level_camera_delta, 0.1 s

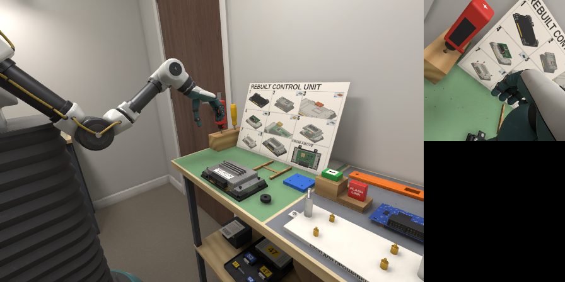R -29 178 776, 13 99 -9, 85 -6 53, 68, tips 15 6 125, 21 89 126, 4 89 126, -13 90 122, -27 90 109. Base. Camera 356, -3 32 95, 100 9 0

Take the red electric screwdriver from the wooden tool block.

R510456540504498505493t500504500i500499500m500498500r500498500l500500500 B500500500
